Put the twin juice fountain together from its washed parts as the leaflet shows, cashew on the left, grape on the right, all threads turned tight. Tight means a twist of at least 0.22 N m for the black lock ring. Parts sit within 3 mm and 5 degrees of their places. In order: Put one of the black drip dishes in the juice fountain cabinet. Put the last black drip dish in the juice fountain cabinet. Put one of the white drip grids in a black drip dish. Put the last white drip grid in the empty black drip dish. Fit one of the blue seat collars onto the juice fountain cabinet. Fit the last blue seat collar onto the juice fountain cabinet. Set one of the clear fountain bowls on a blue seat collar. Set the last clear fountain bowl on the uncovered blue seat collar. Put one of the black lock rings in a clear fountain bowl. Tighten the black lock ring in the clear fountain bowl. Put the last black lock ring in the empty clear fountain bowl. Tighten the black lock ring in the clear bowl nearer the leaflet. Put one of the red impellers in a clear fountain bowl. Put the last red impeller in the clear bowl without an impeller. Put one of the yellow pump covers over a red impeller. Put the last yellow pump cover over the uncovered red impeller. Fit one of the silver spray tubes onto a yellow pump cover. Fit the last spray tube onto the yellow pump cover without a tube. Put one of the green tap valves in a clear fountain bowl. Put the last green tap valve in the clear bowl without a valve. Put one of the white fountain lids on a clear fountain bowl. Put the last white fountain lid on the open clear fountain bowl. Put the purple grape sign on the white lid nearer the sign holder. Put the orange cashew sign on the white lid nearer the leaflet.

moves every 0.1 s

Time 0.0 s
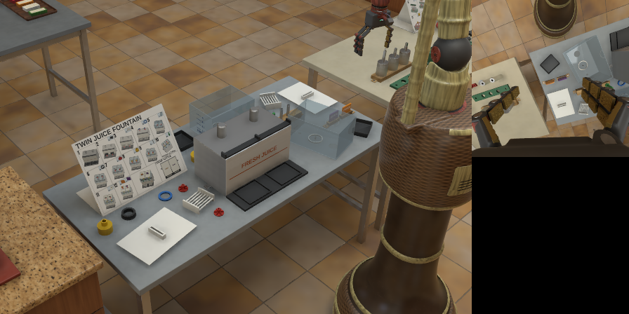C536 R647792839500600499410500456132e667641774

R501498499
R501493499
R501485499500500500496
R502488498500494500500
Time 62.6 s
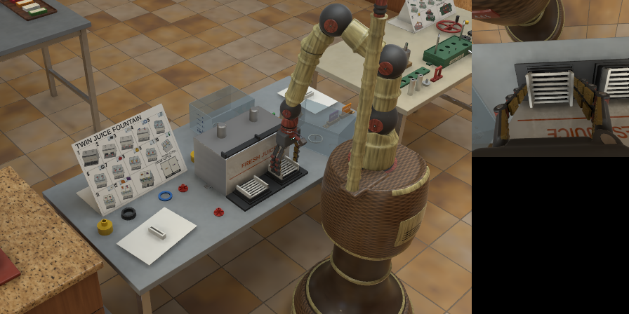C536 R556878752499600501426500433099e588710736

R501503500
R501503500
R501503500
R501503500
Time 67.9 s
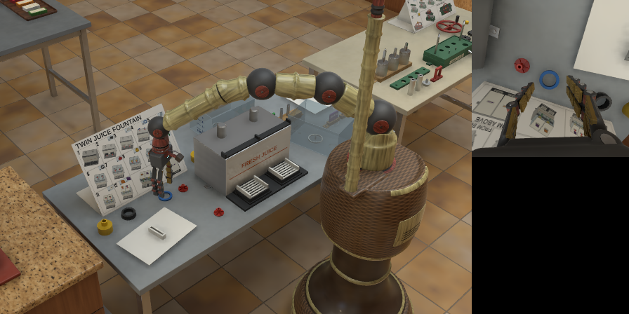C536 R435879719501600500460500408074e529760717

R502502500
hold
hold
hold
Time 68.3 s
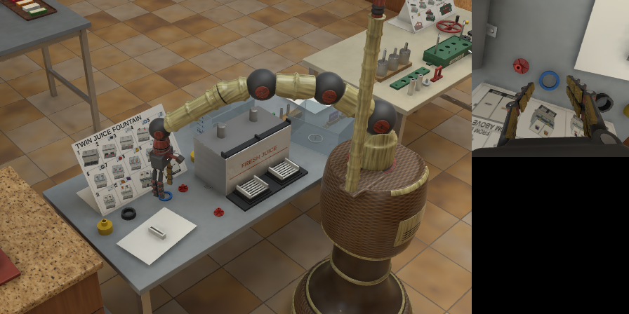C536 R436880719500600500460500408074e529760717

hold
R503497500
hold
hold
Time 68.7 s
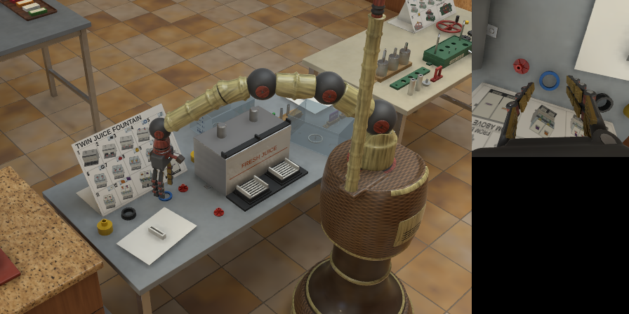C536 R436880719500600500460500408074e529760717

hold
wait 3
R501507501
R501515503
R502519502
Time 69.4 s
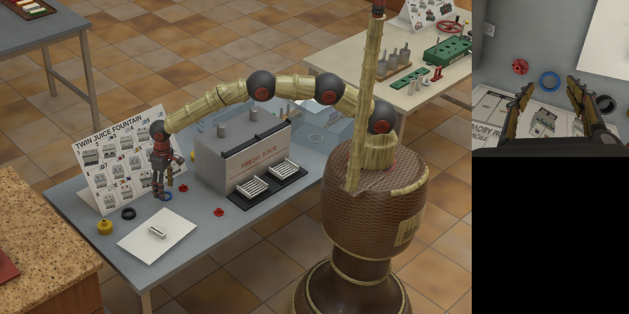C536 R436884719501600500460500408074e528763717

R500513501
R501507500
R502500500
hold
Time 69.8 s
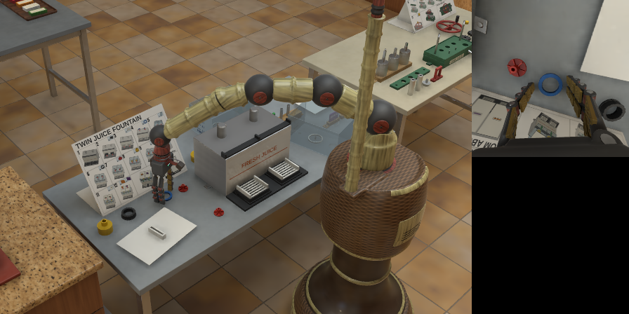C536 R436888720500600500460500408074e528766717

R502497500500500501471
hold
R501498500500500500500
hold
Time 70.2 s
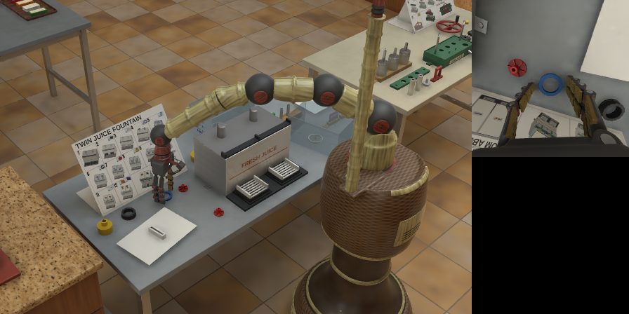C536 R436888720500600500460500408072e528765717

hold
hold
hold
hold
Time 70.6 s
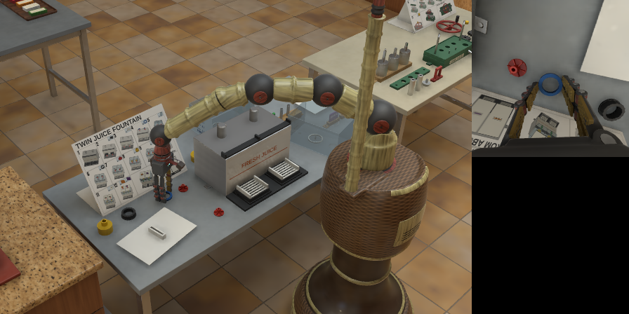C536 R436888720500600500460500408054e528766717

hold
hold
R502487499
R503475500
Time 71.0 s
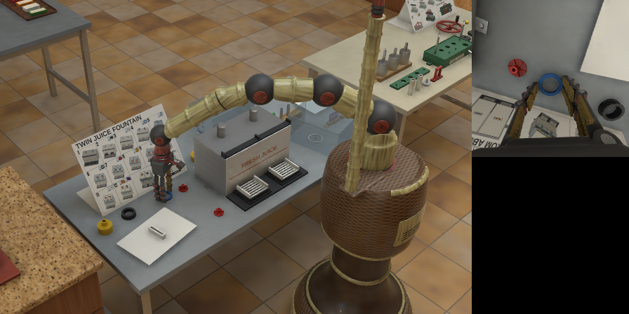C536 R436887719500600500460500408054e528764717

R506459503500501500500
R513450507
R520444513500502500500
R527444519500504499500
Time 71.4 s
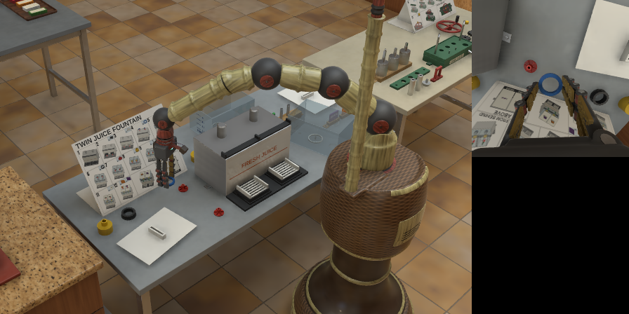C536 R440868722499600500459499409054e534748719

R533447523500505499500
R535450524500504499500
R536451524500504499500
R537451525500505498500
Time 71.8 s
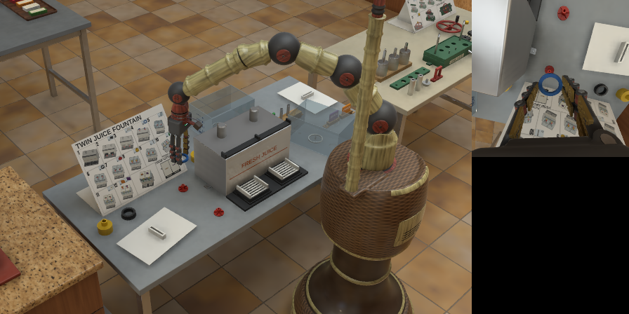C536 R454847732499600500453499412054e548727723

R538452525500505498500
R539454526500505499500
R541457528500505499500
R543459529501505499500
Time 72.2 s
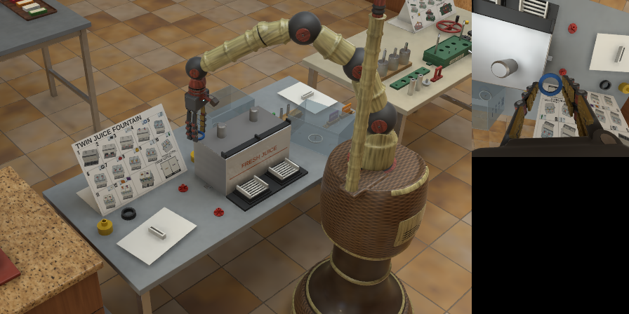C536 R470828743499600499447499415054e565711727

R545463531501506498500
R544469530500506498500
R537488525500505499500
R528508519500504499500
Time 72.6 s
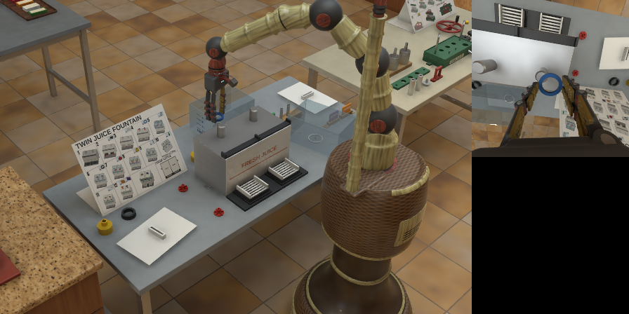C536 R488816755499600499440499420054e580701730

R516519511
R505518504
R502509500501500500500
hold
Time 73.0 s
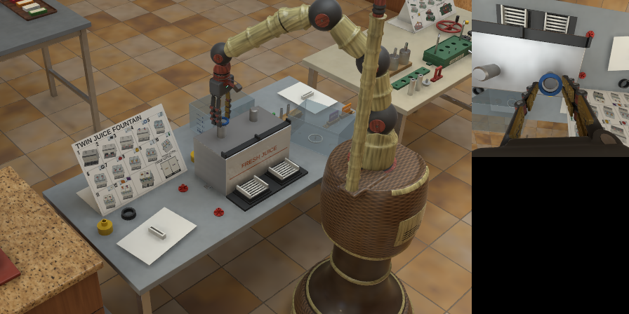C536 R491824758500600500439500421054e579702731

R503497500
hold
hold
hold
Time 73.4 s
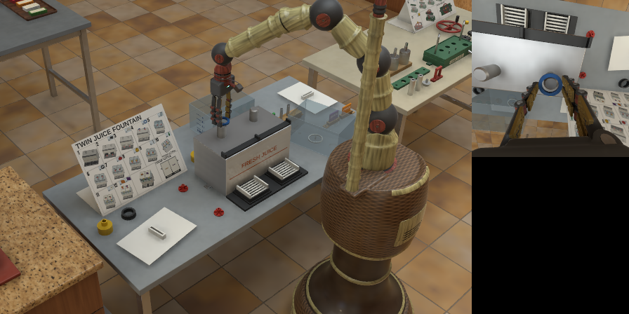C536 R492824758500600500439500421054e579702731

hold
hold
hold
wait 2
R501499500
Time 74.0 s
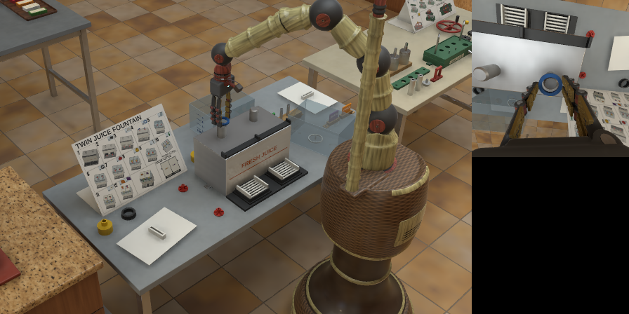C536 R491824758500600500439500421054e579702731

R501501500
R500502501
R500502501
R501502501
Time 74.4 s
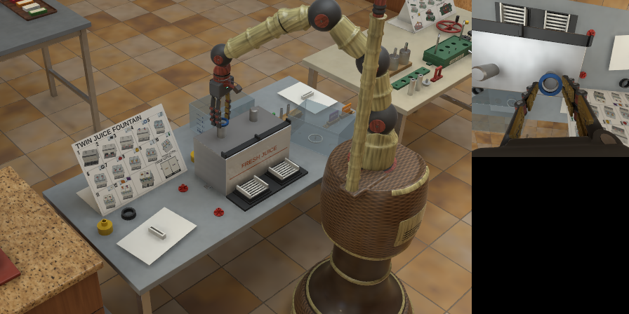C536 R491825758500600500439500421054e578703732

R501503501
R501503500500492500500
R501502500500478500500
R501502500500469500500
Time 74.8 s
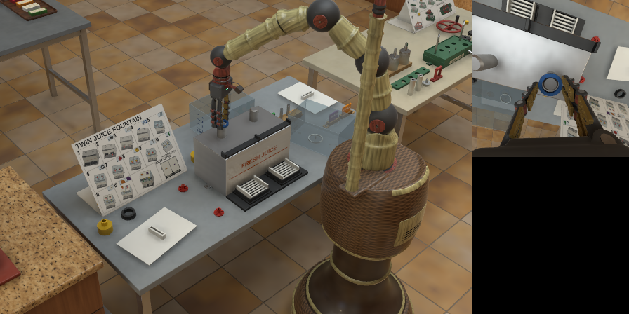C536 R491827759500600500457500410054e577703732

R502502500500466500500
R502502500500465500500
R501502500500465501500
R501503500501465500500
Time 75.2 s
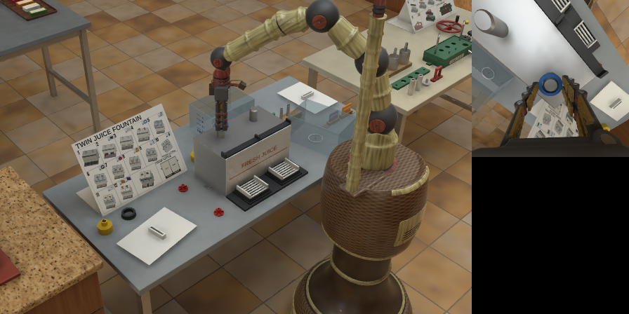C536 R491829759500600500508500400054e577704732

R502502500501466500500
R502502500500470500500
R502503500500478500500
R502504500500484500500
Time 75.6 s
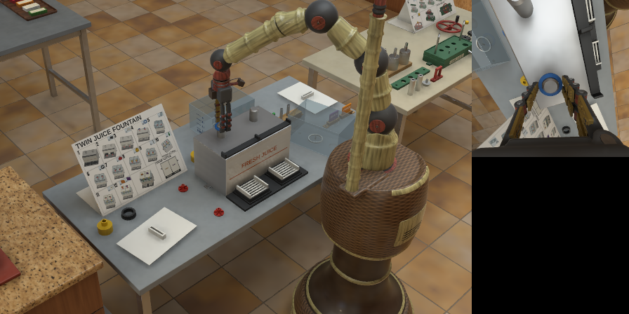C536 R491831758500600500546500411054e576705732

R501504500500486500500
R501503500500487500500
R501503500500487500500
R502503500501486501500
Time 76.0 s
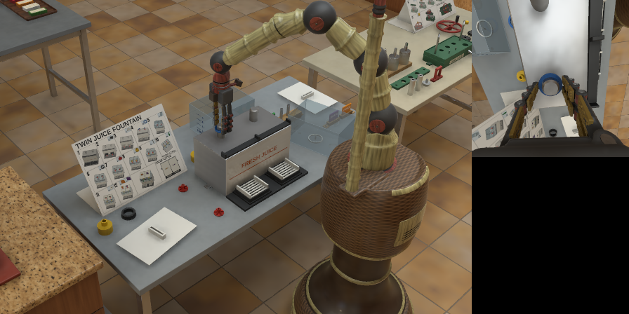C536 R491833758501600500563499422054e575706733

R502503500501486501500
R502503500500486500500
R501504500500486500500
R501504500500486500500
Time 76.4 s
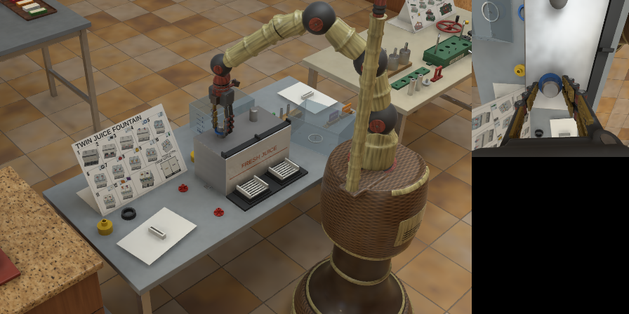C536 R491836758500600500578500437054e574706733

R502504500500486500500
R502503500500487500500
R502503500500487500500
R501503501500486500500
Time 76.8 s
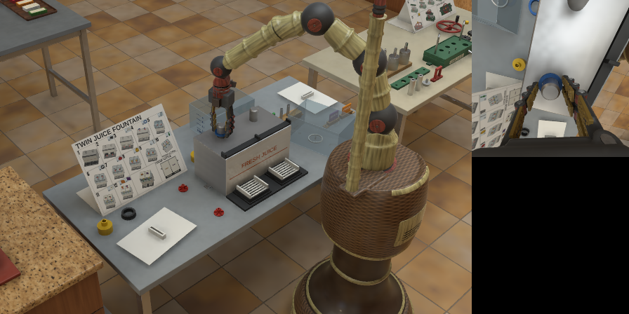C536 R491838758500600500589499454054e573707733

R501504501500486500500
R502503500500489501500
R502503500
R502502500
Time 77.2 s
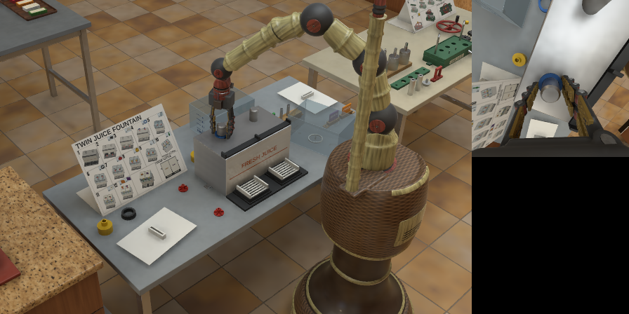C536 R491840758500600500594500466054e573708734

R501502500
R501501501
R501500500
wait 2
R502499500500500500512
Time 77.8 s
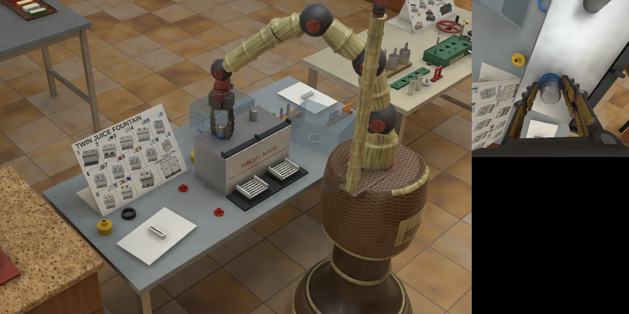C536 R491841758500600500594500466054e572708734

hold
hold
hold
R501498500
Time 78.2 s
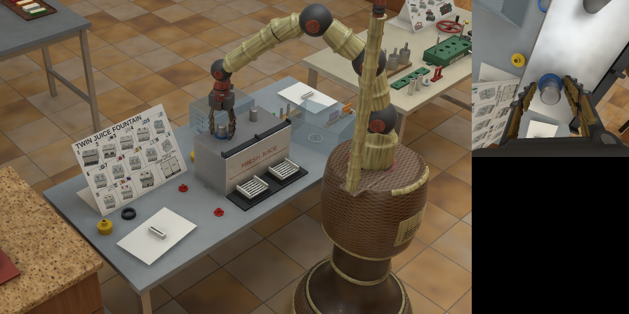C536 R491841758500600500594500466066e572708734

hold
hold
hold
R501487500
R501474500
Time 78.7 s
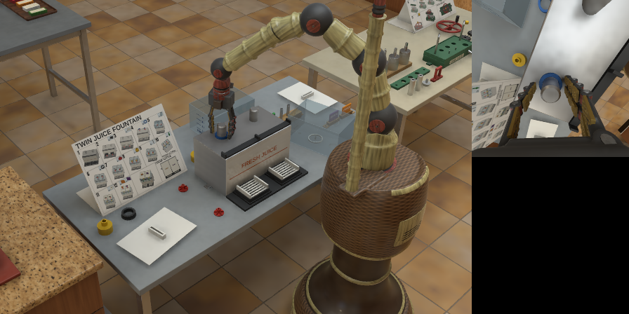C536 R490838759500600500594500466066e573708734

R502457500
R504448503500498500500
R508454520500490500500
R514469540500480499508
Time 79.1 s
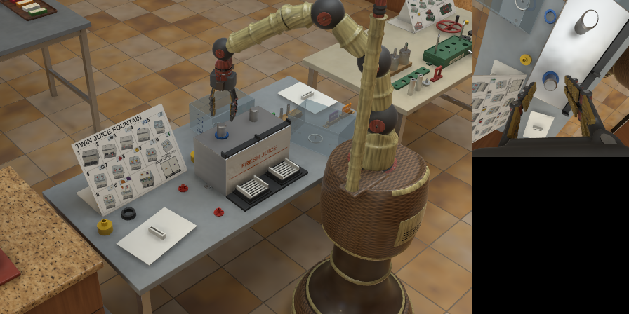C536 R493820764499600500597501476066e581701733

R518490554499473499500
R520506559499471499500
R521517559499470499500
R521520558500470499500
